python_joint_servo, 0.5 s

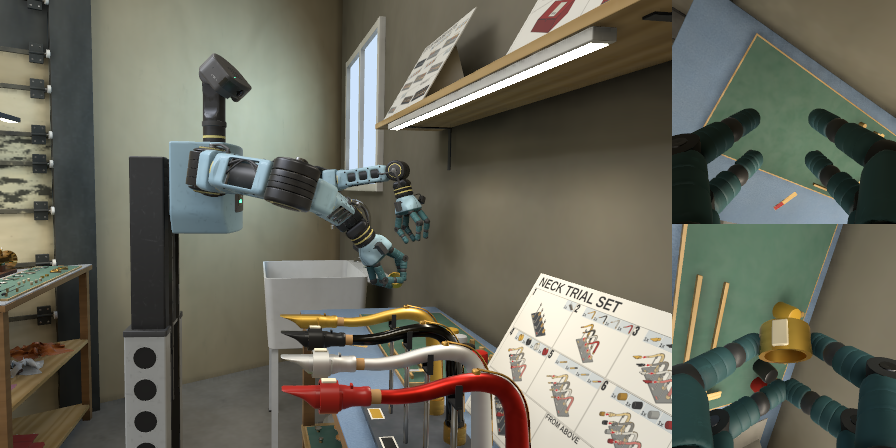R joints 82 53 -100 120 38 -60 62, 536 -150 194, 64 11 -76, 70 32 64, 29, tips 19 -21 129, 19 23 131, -19 5 125, -19 -4 124. L joints 85 25 -74 56 -102 82 -26, 664 169 272, 25 -14 -96, 53 -81 25, 34, tips 19 25 131, 19 -25 131, -19 -25 131, -19 25 131. Torso joints 824. Base. Camera 241 -1416 427, 10 99 -7, 99 -10 1
right.servo_j([1.435, 0.930, -1.754, 2.087, 0.658, -1.050, 1.079])
right.gripper.move(0.029)
right.move_thumb(0.019, -0.021, 0.129)
right.move_index(0.019, 0.023, 0.131)
right.move_middle(-0.019, 0.005, 0.125)
right.move_ring(-0.019, -0.004, 0.124)
left.servo_j([1.479, 0.434, -1.295, 0.982, -1.777, 1.428, -0.457])
left.gripper.move(0.034)
left.move_thumb(0.019, 0.025, 0.131)
left.move_index(0.019, -0.025, 0.131)
left.move_middle(-0.019, -0.025, 0.131)
left.move_ring(-0.019, 0.025, 0.131)
torso.move(0.824)
base.move(0.000, 0.000, 0.000)

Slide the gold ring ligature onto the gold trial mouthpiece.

right.servo_j([1.308, 0.739, -1.474, 2.144, 0.781, -1.156, 1.911])
right.gripper.move(0.014)
right.move_thumb(0.019, 0.019, 0.104)
right.move_index(0.019, -0.033, 0.081)
right.move_middle(-0.019, -0.031, 0.090)
right.move_ring(-0.019, 0.031, 0.091)
left.servo_j([1.477, 0.436, -1.296, 0.985, -1.778, 1.426, -0.456])
torso.move(0.825)
